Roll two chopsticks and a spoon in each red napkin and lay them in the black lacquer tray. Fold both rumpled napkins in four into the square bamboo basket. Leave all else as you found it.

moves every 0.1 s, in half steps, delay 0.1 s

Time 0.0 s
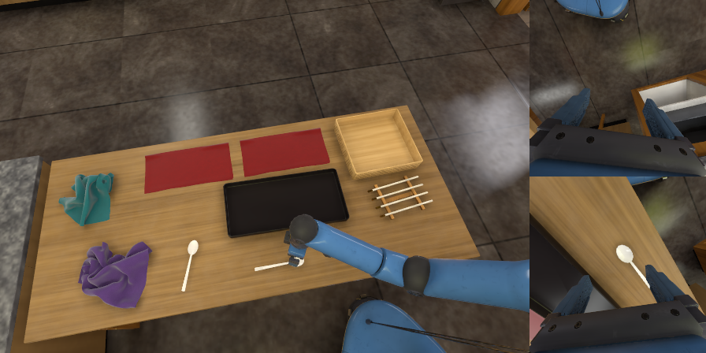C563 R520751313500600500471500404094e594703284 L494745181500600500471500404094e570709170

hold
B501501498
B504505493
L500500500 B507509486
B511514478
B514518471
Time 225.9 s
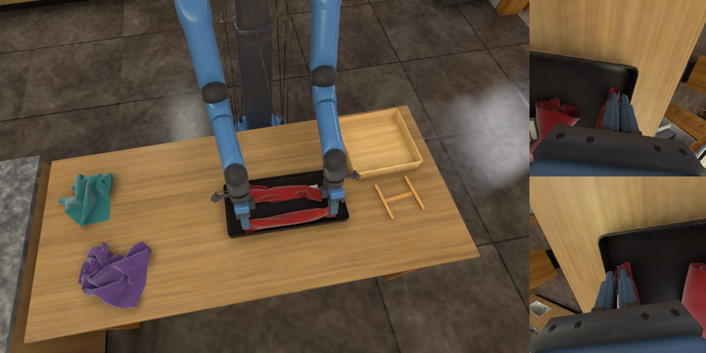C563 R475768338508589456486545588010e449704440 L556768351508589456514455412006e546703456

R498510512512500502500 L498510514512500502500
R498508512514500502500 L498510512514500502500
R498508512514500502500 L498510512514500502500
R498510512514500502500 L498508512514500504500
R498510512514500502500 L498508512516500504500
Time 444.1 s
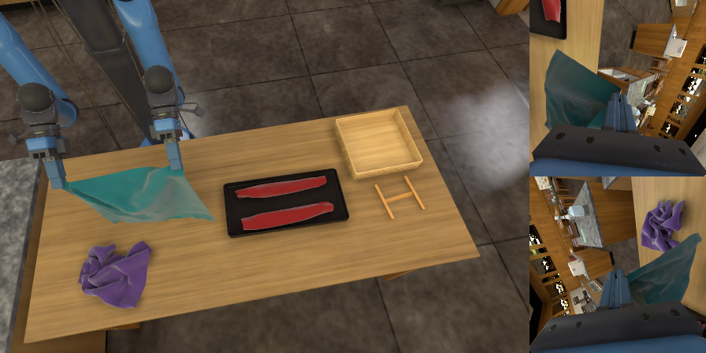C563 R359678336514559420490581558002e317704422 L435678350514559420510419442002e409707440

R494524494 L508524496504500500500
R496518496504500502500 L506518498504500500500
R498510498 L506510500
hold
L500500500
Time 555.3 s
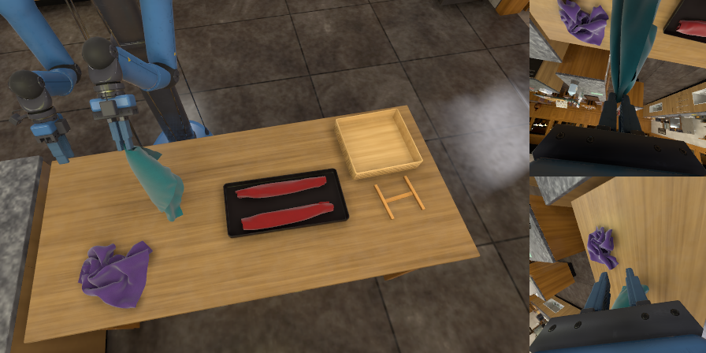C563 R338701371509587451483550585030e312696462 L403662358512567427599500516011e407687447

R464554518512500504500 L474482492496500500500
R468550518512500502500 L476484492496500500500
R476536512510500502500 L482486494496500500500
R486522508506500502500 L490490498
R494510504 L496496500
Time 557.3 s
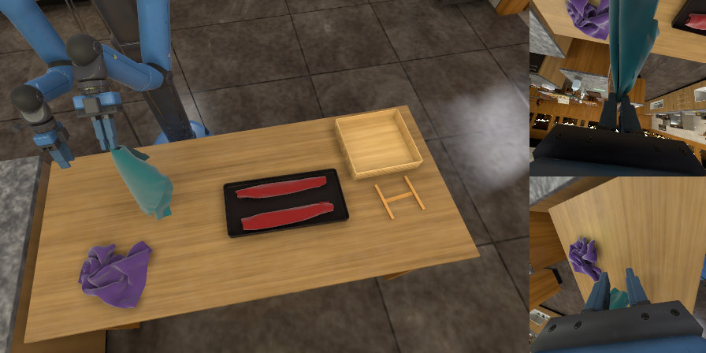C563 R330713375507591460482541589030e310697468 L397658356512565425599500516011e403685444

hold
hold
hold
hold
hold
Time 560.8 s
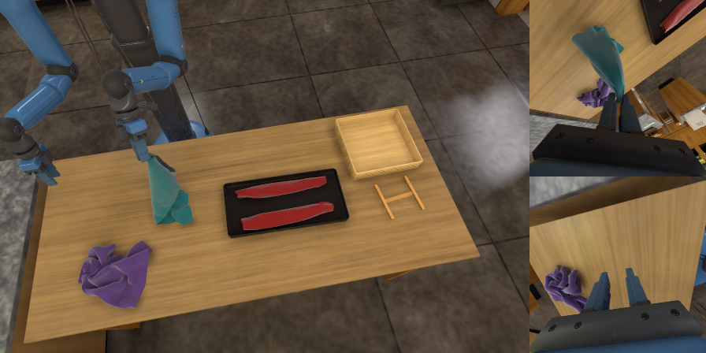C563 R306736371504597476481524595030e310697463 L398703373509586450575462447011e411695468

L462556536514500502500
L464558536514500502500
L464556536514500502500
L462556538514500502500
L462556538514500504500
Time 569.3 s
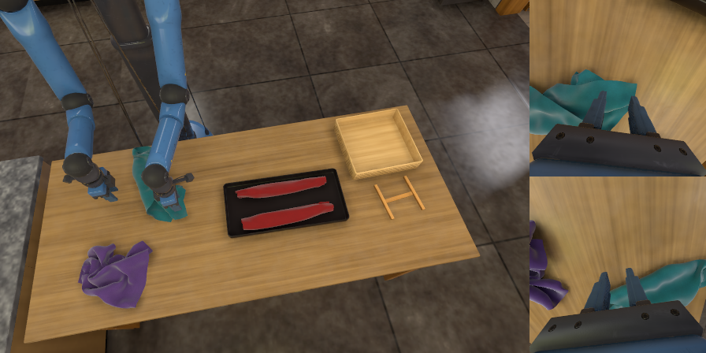C563 R353753363500600500480500598030e323710436 L411763356500600500532500405040e414702436

L506540490500490500500
L504530496
L502520500
hold
hold
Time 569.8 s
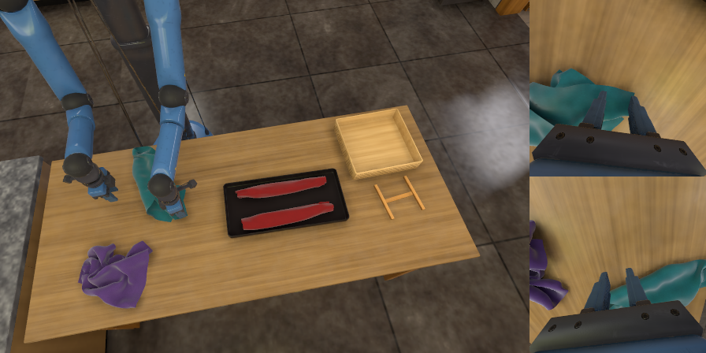C563 R353753363500600500480500598030e323710436 L412772355500600500539500408040e414700433

hold
hold
L500504500
L500508500500498500500
L500512500
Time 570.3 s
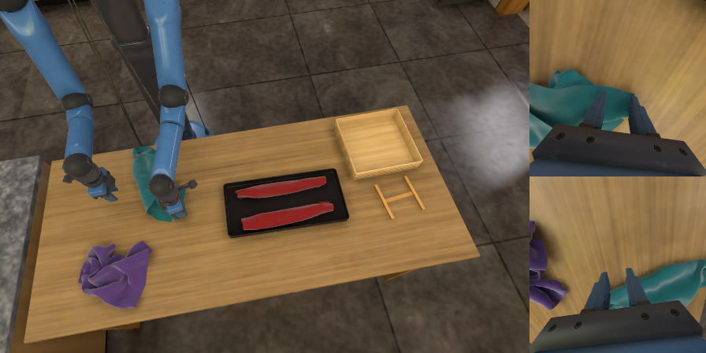C563 R353753363500600500480500598030e323710436 L412773355500600500539500408040e414700433

L500514500
L500512500
L500510502
L500508500
hold
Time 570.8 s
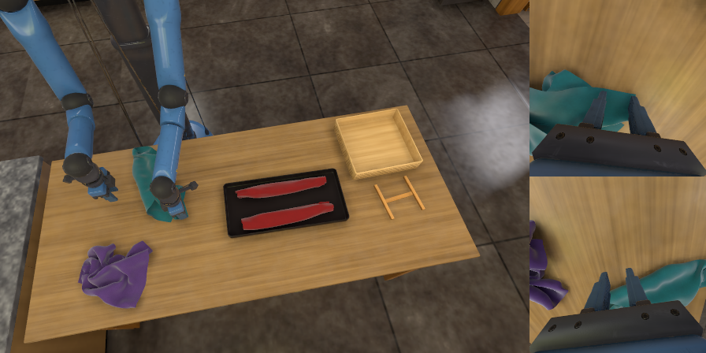C563 R353753363500600500480500598030e323710436 L412775354500600500539500408040e414699432

L500506502
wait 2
L500506502500500500497
L500506502500500500508
hold
L500506500498500500497
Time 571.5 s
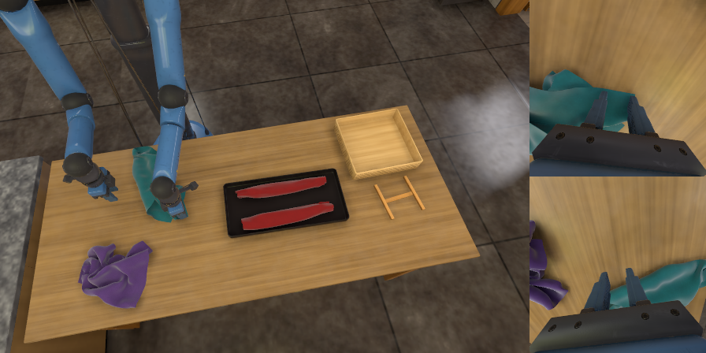C563 R353753364500600500480500598030e323710436 L411775355500600500539500408037e414699432

hold
hold
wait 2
L500506502500500498508
hold
L500506502500500500508
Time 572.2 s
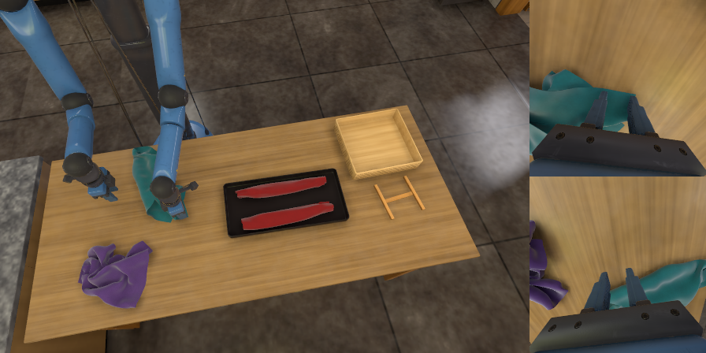C563 R353753364500600500480500598030e323710436 L411775354500600500539500408034e414699432

L502506502500500500497
hold
L500506502
L500506502500498500497
hold
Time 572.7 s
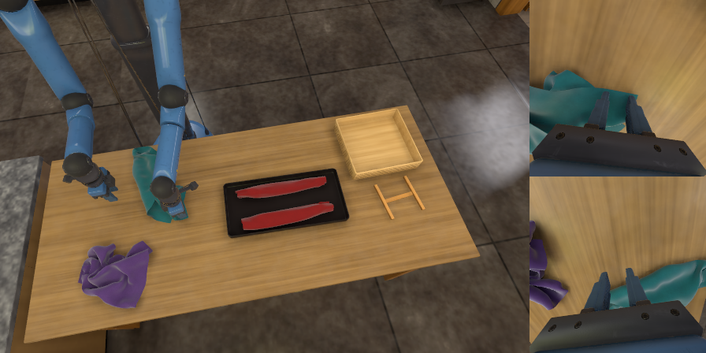C563 R353753364500600500480500598030e323710436 L411775355500600500539500408028e415699432

L502506500500500498497
hold
L500506502500500500497
hold
L502506502500500500497
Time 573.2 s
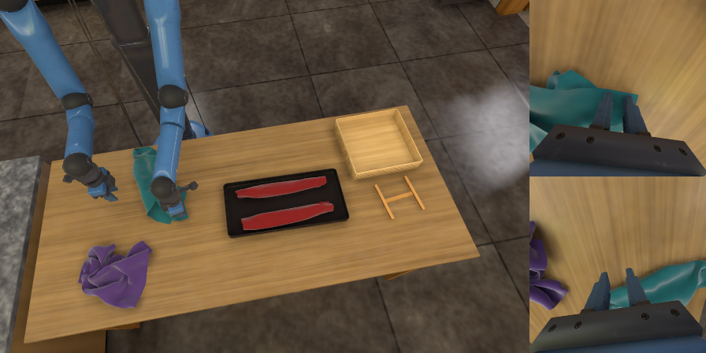C563 R353753364500600500480500598030e323710436 L411775354500600500539500408023e414699432

hold
L500506500498500498497
hold
L502506502500500500497
hold
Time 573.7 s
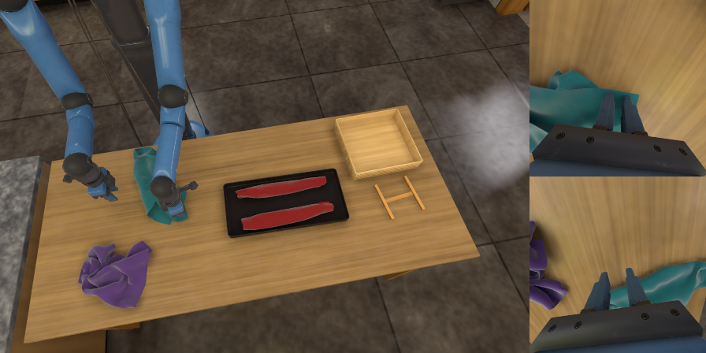C563 R353753364500600500480500598030e323710436 L411775354500600500539500408014e414699432

L502506502500500500497
hold
L502506502500500498497
hold
L500506500500500500497
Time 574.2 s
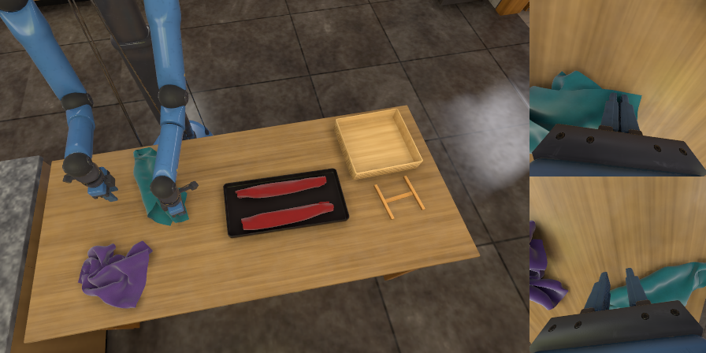C563 R352753364500600500480500598030e323710436 L411775354500600500539500408007e414699433

hold
hold
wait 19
L502502502
L500496502502500500500
L500488500
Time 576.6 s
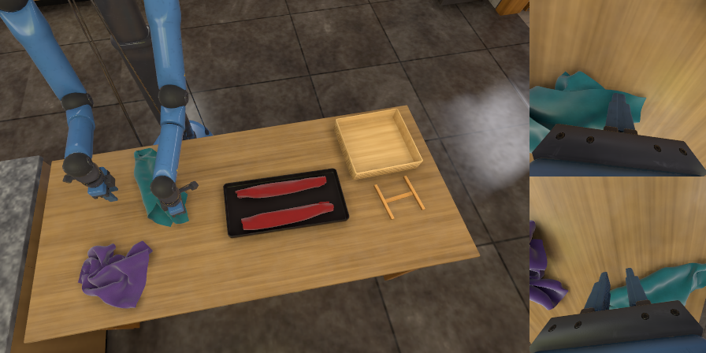C563 R353753363500600500480500598030e323710436 L411775355500600500539500408000e415700433

L500480498502500500500
L500480500
L498484500502498500500
hold
L500498500
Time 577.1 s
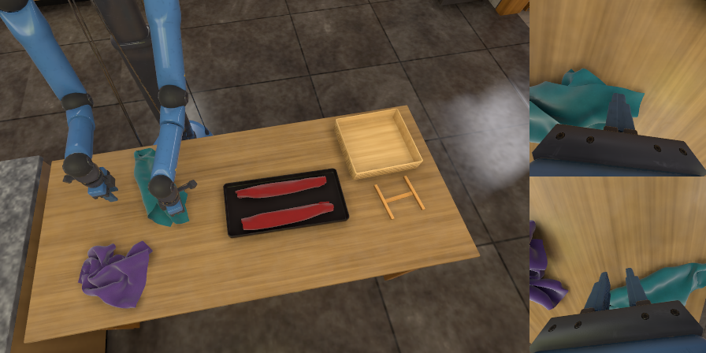C563 R353753363500600500480500598030e323710436 L411771354499600502540502408000e414699432

hold
hold
hold
L500500500500500500540
L502498498
L504498494
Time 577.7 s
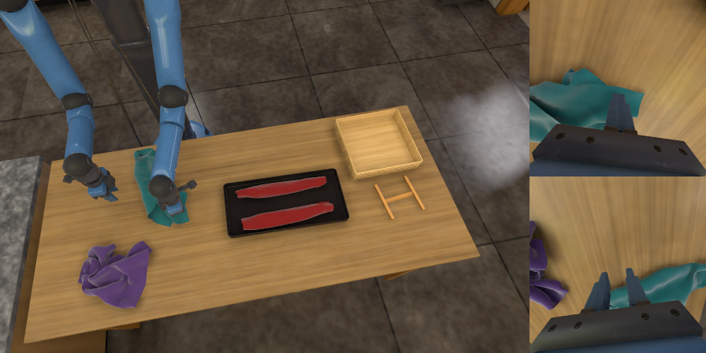C563 R353753363500600500480500598030e323710436 L411771354499600502540502408000e415699432

L504498490
L504498490
L506498490
L506504492
L502510496
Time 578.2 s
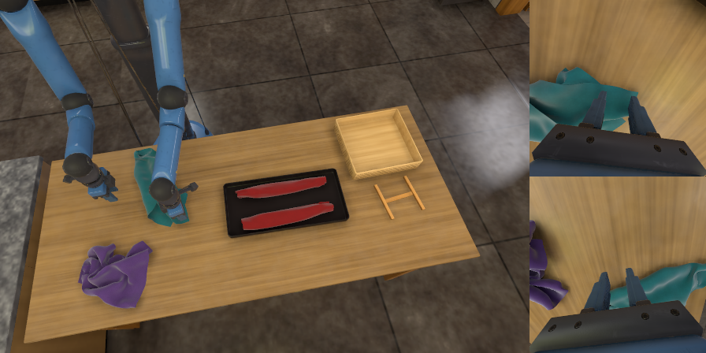C563 R353753363500600500480500598030e323710436 L413771352499600502540502408040e415697429

L500514498
L500518498
L500516500
L500512502
L500508500
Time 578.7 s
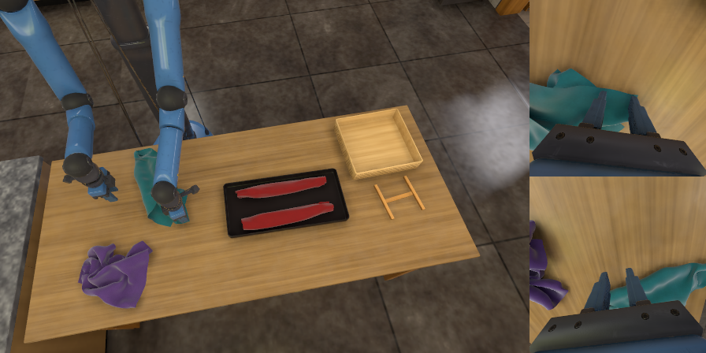C563 R353753363500600500480500598030e323710436 L413775351499600502540502408040e415695427

L500506500
hold
hold
hold
L500506502502500500497
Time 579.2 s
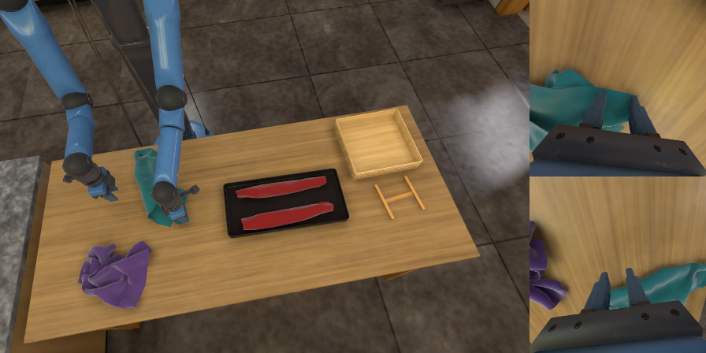C563 R353753364500600500480500598030e323710436 L413775351500600502540502408040e415695427

hold
hold
L500506502500500500508
L500506502500500500497
hold
hold
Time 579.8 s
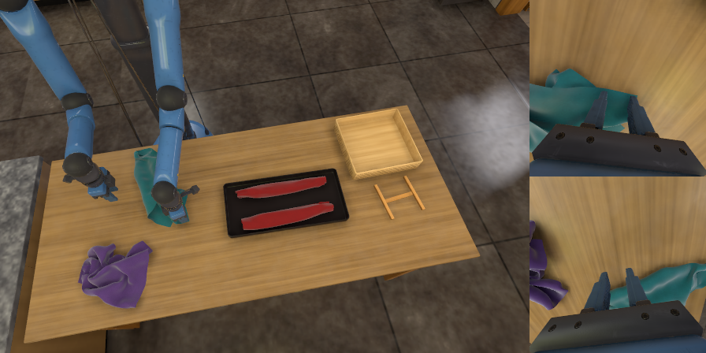C563 R353753364500600500480500598030e323710436 L413775351500600501540501408038e415695427

L500506502502500500508
L500506502502500500497
hold
hold
L500506502500500500508
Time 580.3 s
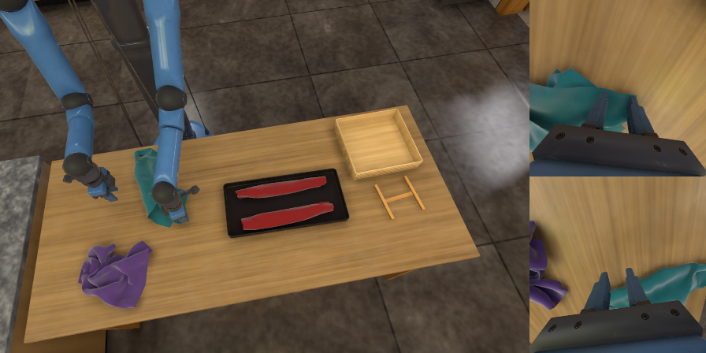C563 R353753364500600500480500598030e323710436 L413775351500600502540502408035e415695427

L500506502500500500497
hold
hold
L500506502502500500496
hold
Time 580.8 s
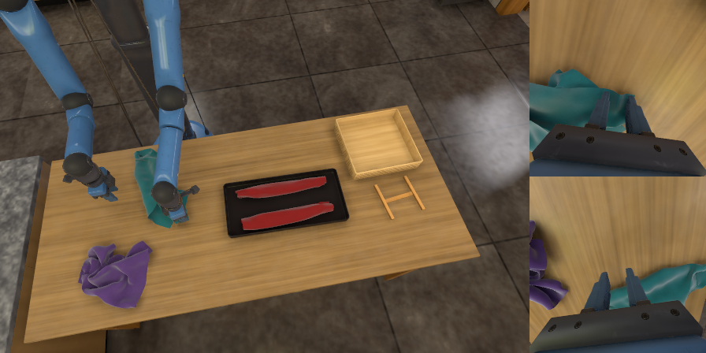C563 R353753364500600500480500598030e323710436 L413775351499600502540502408028e415695427

L500506502500500500497
hold
L500506502500500500497
hold
hold
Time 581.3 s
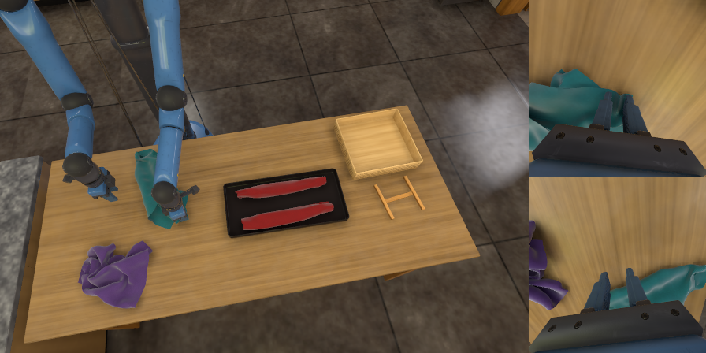C563 R353753364500600500480500598030e323710436 L413775351499600501540502408023e415695427

L502506502
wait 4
L500506502502500500497
hold
hold
L500506502500500500497
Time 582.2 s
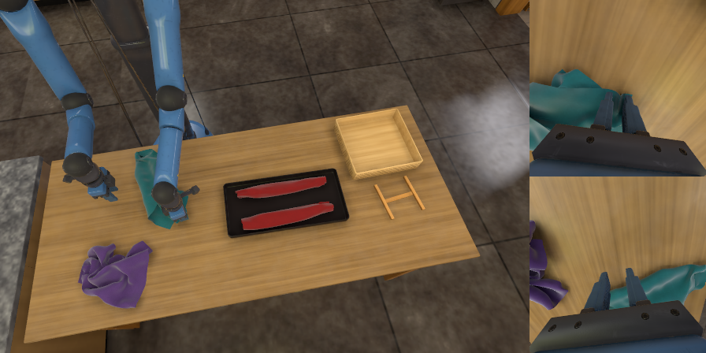C563 R353753363500600500480500598030e323710436 L413775351499600502540502408020e415695426

hold
L502506502500500500497
hold
L500506502500500500497
hold
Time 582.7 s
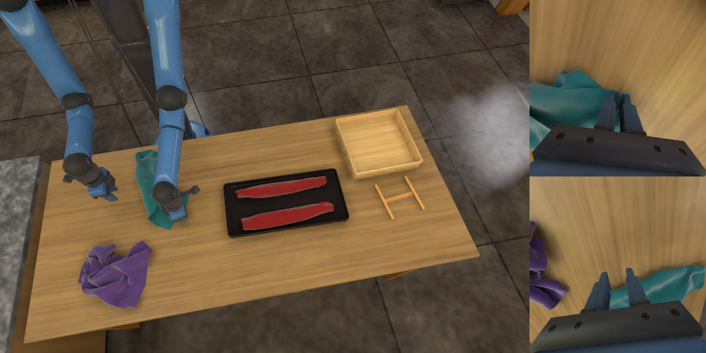C563 R352753364500600500480500598030e323710436 L413775351499600501540502408012e415695427

L502506502502502500497
hold
L500506502500500498497
hold
hold
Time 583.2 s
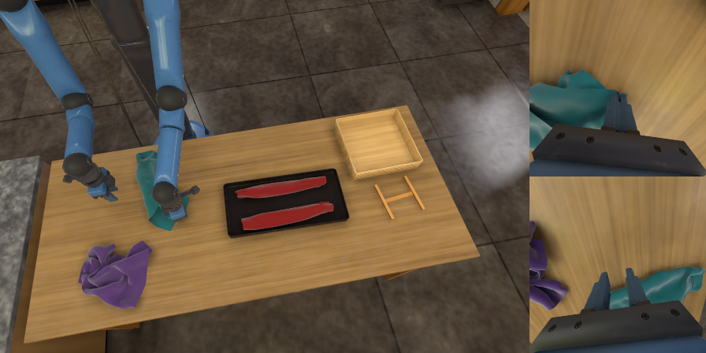C563 R353753364500600500480500598030e323710436 L413775351499600502539502408002e415695427

hold
L500506502500500500497
hold
hold
R504500498500496500500 L502504502500500500504
R510500496500490500500 L502500502
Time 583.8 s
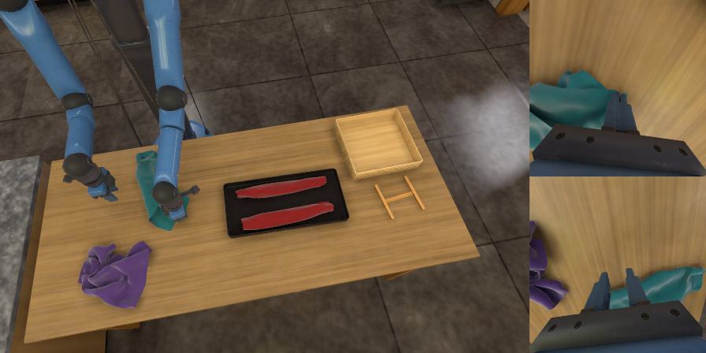C563 R353753363500600500479500598030e323710436 L413775351499600501539502408002e415695427

R516502494500482500500 L502492504500502500500
R520502492500474500500 L504486504500504498500
R524502490500470500500 L504480502498504498500
R526502490500470500500 L504478502498504500500
R526502490500468500500 L504478502498504500500
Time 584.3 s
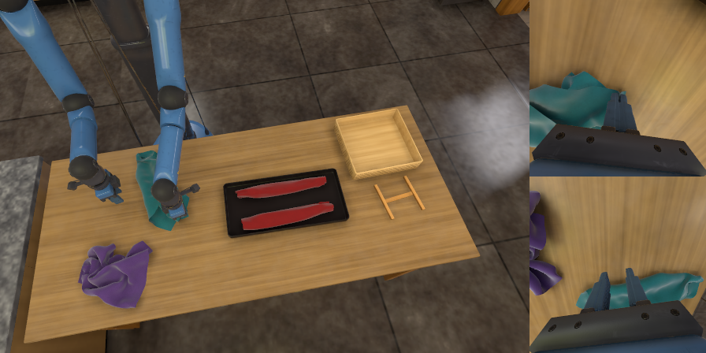C563 R359754361500600500457500590030e326708433 L414771352500600500537500407002e416697430

R526502492500468500500 L508478504500506500500
R524502492500470500500 L514476506500506500500
R524502490500468500500 L522474510500506500500
R524502492500468500500 L528472516500508500500
R524502494500470500500 L532470518500510500500
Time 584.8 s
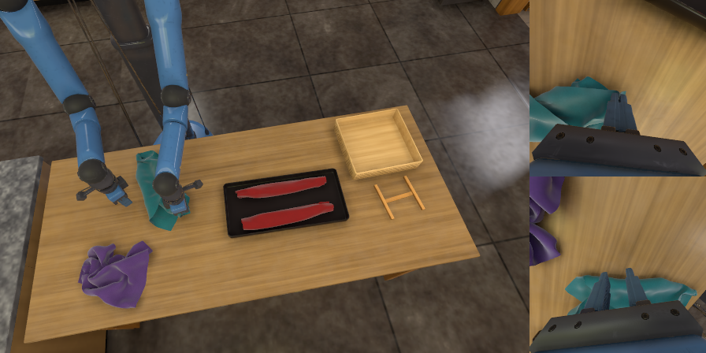C563 R365755359500600501432499573030e330706429 L419765354500600500531500405002e417700434

R524500494500470500500 L534468518500510500500
R524502494500468500500 L534468518500508500500
R524502492498468500500 L532468518500508500500
R524502492498470500500 L532470518500510498500
R522502494500470500500 L532470516500510498500
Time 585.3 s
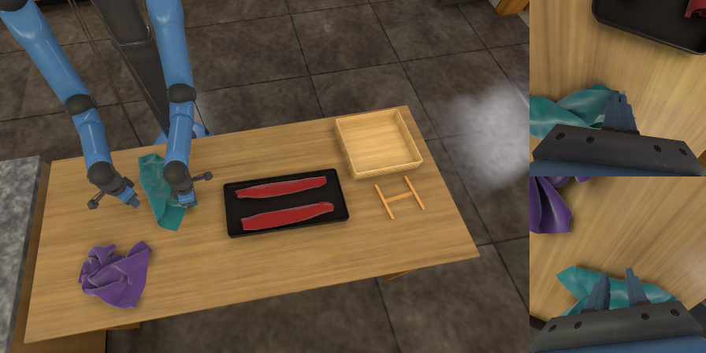C563 R372756357499600500413499550030e334703426 L428756359500600499522499403002e421704439

R520500494500472500500 L530474516502508500500
R516500494500480498500 L522480514502506500500
R510500498500488498500 L514486508
R504498498500494500500
hold
